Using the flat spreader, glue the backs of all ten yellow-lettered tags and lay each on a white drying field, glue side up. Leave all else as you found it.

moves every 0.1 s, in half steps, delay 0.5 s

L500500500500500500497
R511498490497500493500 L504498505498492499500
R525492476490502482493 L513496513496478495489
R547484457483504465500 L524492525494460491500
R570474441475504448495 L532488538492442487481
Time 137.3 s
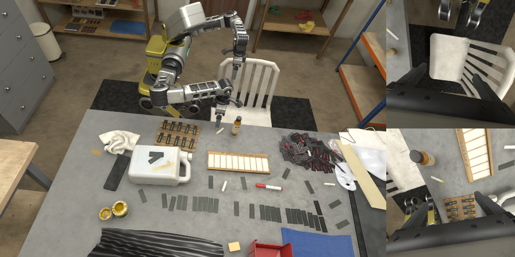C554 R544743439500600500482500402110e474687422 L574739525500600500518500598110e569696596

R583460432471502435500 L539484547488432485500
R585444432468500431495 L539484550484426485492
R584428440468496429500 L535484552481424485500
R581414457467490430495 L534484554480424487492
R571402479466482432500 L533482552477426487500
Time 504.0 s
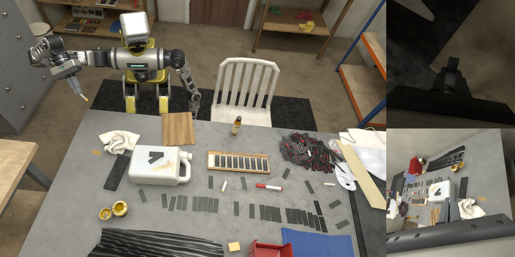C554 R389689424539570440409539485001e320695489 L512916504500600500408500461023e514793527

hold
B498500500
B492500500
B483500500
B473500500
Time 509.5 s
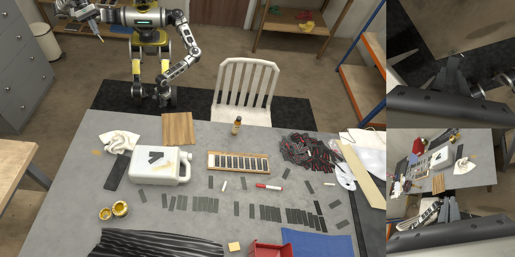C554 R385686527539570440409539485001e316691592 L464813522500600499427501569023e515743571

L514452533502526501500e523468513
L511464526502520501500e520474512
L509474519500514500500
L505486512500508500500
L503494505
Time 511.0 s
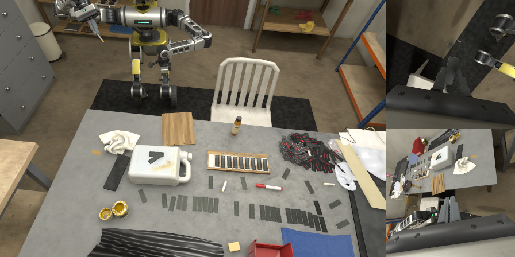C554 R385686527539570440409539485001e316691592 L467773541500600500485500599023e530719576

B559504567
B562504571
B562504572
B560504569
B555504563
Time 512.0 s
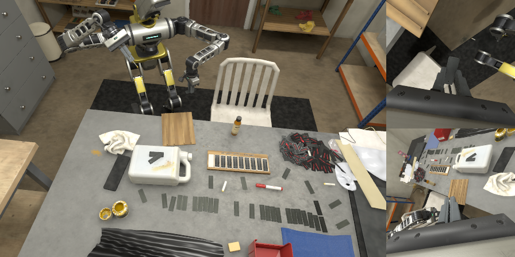C554 R438686476558570457420539455001e354691508 L510774517500600500451500587023e559719572

B511500491
B524499483
B538499476
B548499469
L500500497 B556498463
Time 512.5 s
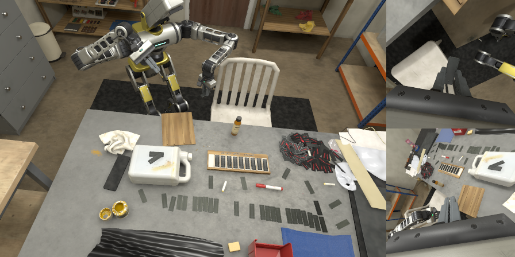C554 R469686459564570468428539442001e377691481 L533774512500600500437500578023e570719574

R499500499 B561497459
B563497458
B562498458
B559498460
B553498464
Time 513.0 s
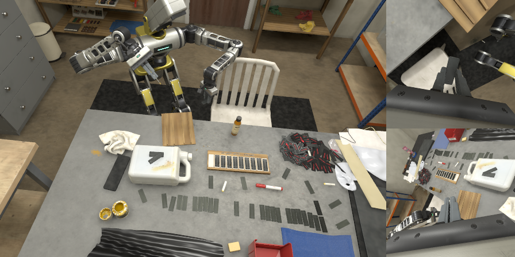C554 R468685445562570463424539447001e377691473 L535773493500600500443500582023e576719552

B545499470
B534499477
B521500485
R501500503 L501500503 B509500494
hold
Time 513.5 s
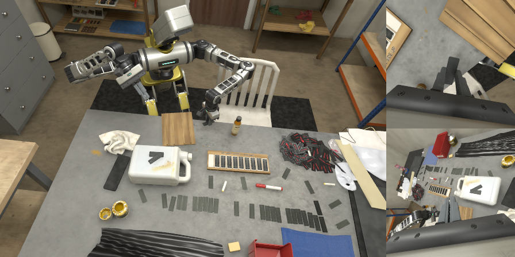C554 R461685413555570454417539460001e376691456 L535773450500600500457500590023e585719502

hold
hold
hold
hold
L507520508500502500500
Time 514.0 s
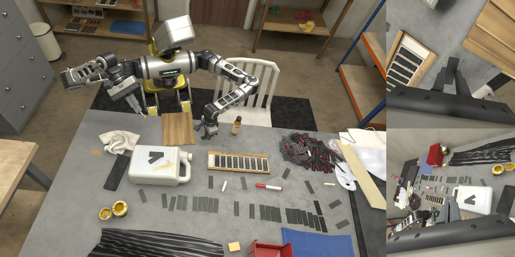C554 R456686398551570450414539466001e374691447 L533774429500600501464500593023e586719477

L515542515500504500500
L517564518500504500500
L518576517499504502500
L509564512
L504542505500502500500
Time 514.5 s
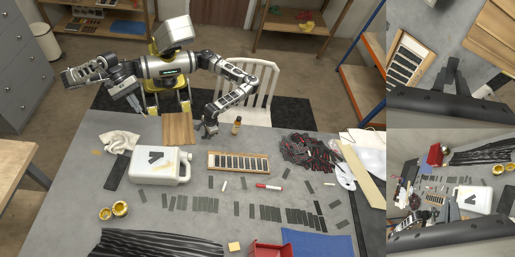C554 R456686399551570450414539466001e374691447 L533774430500600500463500593023e587719478

L500520500
L500506500500500500510
L500500500
hold
hold
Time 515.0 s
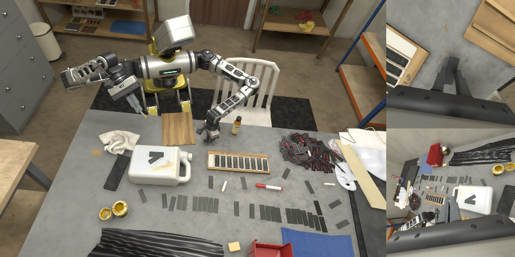C554 R456686399551570450414539466001e374691447 L537790434499600500466500594023e590727482

hold
hold
hold
hold
R494516485499500502500 L497478501
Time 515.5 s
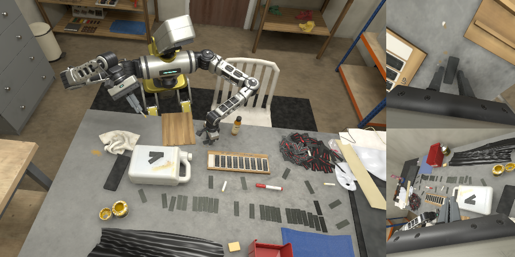C554 R456686399551570450414539466001e374691447 L537792434500600500467500594033e589728482

R488534468499498506500 L492458502500496500500
R477556446498498508500 L474458511500482500500
R470572429496496512500 L451468524500464500496
R465584417495496513500 L425476534500446500500
R467588414495496513500 L406480540500434500497
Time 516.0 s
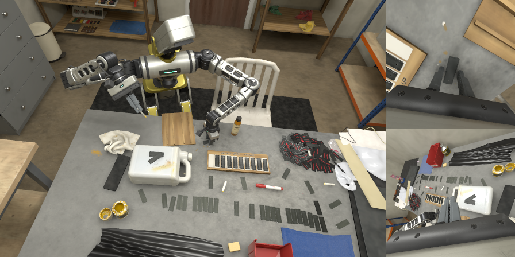C554 R456686399551570450414539466001e374691447 L537792434500600500467500594033e589728482

R465590413497498514500e504526488 L397484544503426499500e445496445
R463588412494498515500e508522486 L393484547502422501497
R463588412494496515500e511526483 L397482547500424500500
R463588412495496513500e520526476 L401486544500426500500
R465588413495496513500e526524473 L410498536500432500500
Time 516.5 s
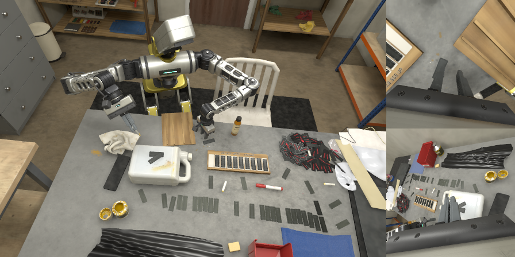C554 R450702383547573449412530462001e373699445 L526783438500600500444500583029e587725478

R465588413494496515500 L422514526502440501497
R466588411494496515500 L441524513502452501500
R467584414494496515500 L458526507500466500500
R472574426495498513500 L478516502499482502500
R479564441495498509500 L495506502
